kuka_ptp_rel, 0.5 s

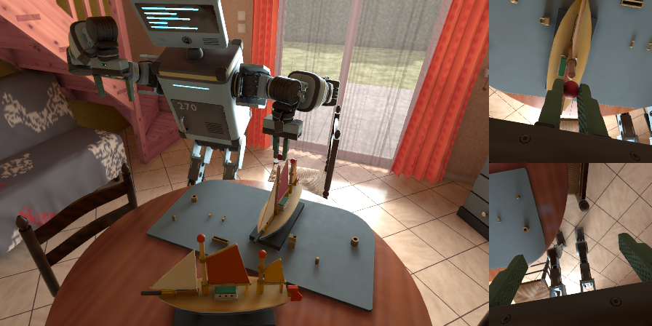R joints 134 24 -73 86 -72 115 -111, 476 -114 462, 0 0 -100, 0 -100 0, 110. L joints 134 72 -94 96 97 -104 15, 463 464 329, 0 1 -100, -16 -99 -1, 18. Torso joints 432. Base. Camera 1269 603 779, -82 -26 -51, -31 95 1

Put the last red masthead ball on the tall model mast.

L: PTP_REL {A1 -0.12, A2 0.16, A3 0.03, A4 0.21, A5 -0.06, A6 0.08, A7 0.04}
L: GRIP(1.0)
